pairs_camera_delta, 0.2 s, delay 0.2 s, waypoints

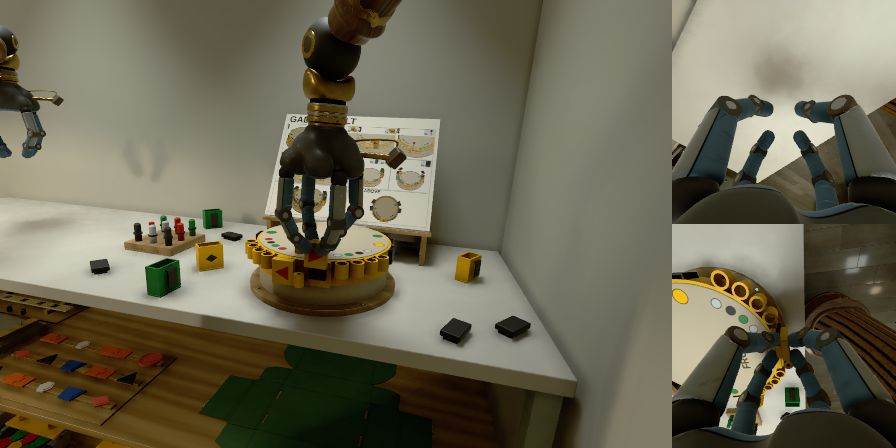R -28 28 571, -8 96 26, -90 4 -42, 22, tips 0 -21 178, 19 0 177, 2 21 179, -23 -1 179. L -890 -203 991, -4 97 24, 97 10 -21, 50, tips 0 35 179, 34 0 178, 0 -35 179, -35 0 179. Base. Camera 303, 4 -97 -25

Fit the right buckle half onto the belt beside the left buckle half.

R: position x=+0 y=+2 z=+0 rotation rx=+0.0 ry=-0.5 rz=-0.2 grip=-15 thumb thumb_x=-1 thumb_y=+10 thumb_z=-5 index index_x=-4 index_y=-3 index_z=-2 middle middle_x=-7 middle_y=-12 middle_z=-6 ring ring_x=+18 ring_y=+2 ring_z=-10 | L: position x=+0 y=+0 z=+0 rotation rx=+0.0 ry=+0.0 rz=-0.1 grip=+1 thumb thumb_x=+0 thumb_y=+0 thumb_z=+0 index index_x=+0 index_y=+0 index_z=+0 middle middle_x=+0 middle_y=+0 middle_z=+0 ring ring_x=+0 ring_y=+0 ring_z=+0 | base forward=+0 left=+1 turn_left=+0.0
